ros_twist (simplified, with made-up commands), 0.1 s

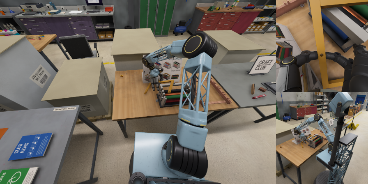R 693 6 70, -31 -56 -77, -85 53 -4, 15, tips 0 -21 156, 30 104 172, 0 18 159, -30 103 173. Base. Head 3 52. Camera 15 207 769, 62 3 -79, 5 -100 0

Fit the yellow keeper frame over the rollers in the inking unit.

twist: {linear: {x: 0.000, y: 0.000, z: 0.000}, angular: {x: 0.00, y: 0.00, z: 0.00}}
gripper: {position: 0.001}
thumb: {thumb_x: 0.000, thumb_y: 0.000, thumb_z: 0.000}
index: {index_x: 0.000, index_y: 0.000, index_z: 0.000}
middle: {middle_x: 0.000, middle_y: 0.000, middle_z: 0.000}
ring: {ring_x: 0.000, ring_y: 0.022, ring_z: -0.015}
cmd_vel: {linear: {x: 0.000, y: 0.000}, angular: {z: 0.00}}
head: {pan: 0.00, tilt: 0.00}
